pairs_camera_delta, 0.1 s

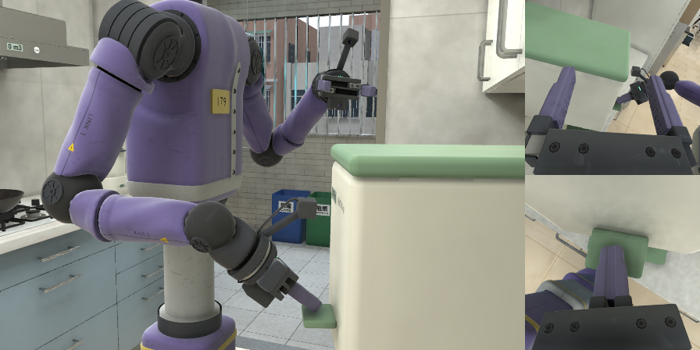R 66 173 657, 74 61 29, 26 13 -96, 0. L 149 -149 831, 7 21 -98, -99 -10 -9, 68. Camera 490, 1 -99 -14

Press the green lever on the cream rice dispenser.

R: position x=+0 y=+10 z=+2 rotation rx=-0.1 ry=+0.0 rz=+0.2 grip=+1 | L: position x=+0 y=+0 z=+0
